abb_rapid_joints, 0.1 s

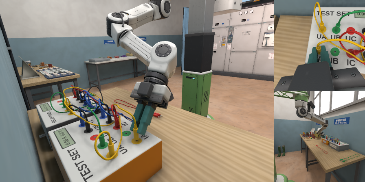R joints -10 76 -119 84 29 -63 104, 831 464 125, 63 23 -74, 35 -94 1, 12. Torso joints 576. Base. Camera 1010 742 335, -52 -80 -31, -83 56 -6
MoveAbsJ [-10.4,75.8,-118.8,84.0,28.9,-63.4,104.3], vmax, fine, tool0;
g_MoveTo 11.5;
Set_torso [575.7];
Set_base [0.0,0.0,0.0];

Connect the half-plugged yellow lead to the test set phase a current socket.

MoveAbsJ [-11.2,75.1,-120.3,82.3,28.5,-61.9,105.5], vmax, fine, tool0;
g_MoveTo 0.0;
Set_torso [574.5];
Set_base [0.0,-0.1,0.0];
